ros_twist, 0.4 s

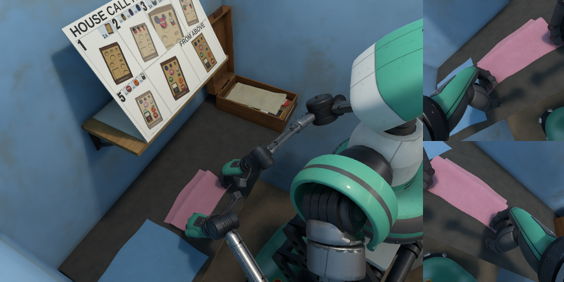R 375 142 18, -11 4 -99, 97 22 -10, 30, tips 15 24 124, 24 69 125, 6 70 125, -10 40 66, -22 39 59. L 326 333 18, -9 -7 -99, -97 -22 10, 30, tips 15 -24 124, 24 -69 125, 6 -69 126, -9 -40 66, -21 -39 59. Base. Camera 33 573 912, 47 -46 -76, -72 -69 -3

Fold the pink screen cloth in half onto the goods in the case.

right_twist: {linear: {x: -0.003, y: -0.001, z: 0.000}, angular: {x: 0.00, y: 0.00, z: 0.00}}
right_gripper: {position: 0.029}
right_thumb: {thumb_x: 0.000, thumb_y: 0.000, thumb_z: 0.000}
right_index: {index_x: 0.000, index_y: 0.000, index_z: 0.000}
right_middle: {middle_x: 0.000, middle_y: 0.000, middle_z: 0.000}
right_ring: {ring_x: 0.000, ring_y: 0.000, ring_z: 0.000}
right_little: {little_x: 0.000, little_y: 0.000, little_z: 0.000}
left_twist: {linear: {x: -0.003, y: -0.001, z: 0.000}, angular: {x: 0.00, y: 0.00, z: 0.00}}
left_gripper: {position: 0.030}
left_thumb: {thumb_x: 0.000, thumb_y: 0.000, thumb_z: 0.000}
left_index: {index_x: 0.000, index_y: 0.000, index_z: 0.000}
left_middle: {middle_x: 0.000, middle_y: -0.002, middle_z: -0.002}
left_ring: {ring_x: 0.000, ring_y: 0.000, ring_z: 0.000}
left_little: {little_x: 0.000, little_y: 0.000, little_z: 0.000}
cmd_vel: {linear: {x: 0.000, y: 0.000}, angular: {z: 0.000}}
